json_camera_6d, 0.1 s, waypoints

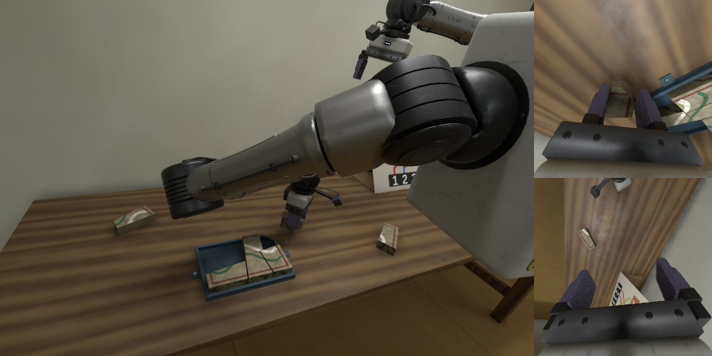R 296 -267 711, -25 86 44, -74 -47 49, 94. L 90 122 786, -10 88 47, -45 38 -81, 42. Base. Camera 536, 10 -88 -47
{"right": {"position": [0.296, -0.267, 0.711], "rotation": [-0.627, 0.204, -0.752, -0.737, -0.469, 0.487], "gripper": 0.094}, "left": {"position": [0.090, 0.122, 0.786], "rotation": [0.889, 0.293, -0.352, -0.446, 0.383, -0.809], "gripper": 0.042}, "base": [0.000, 0.000, 0.000]}

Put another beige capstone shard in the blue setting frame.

{"right": {"position": [0.296, -0.267, 0.711], "rotation": [-0.627, 0.204, -0.752, -0.737, -0.469, 0.487], "gripper": 0.094}, "left": {"position": [0.080, 0.110, 0.772], "rotation": [0.986, 0.153, -0.069, -0.133, 0.457, -0.879], "gripper": 0.032}, "base": [0.000, 0.000, 0.000]}
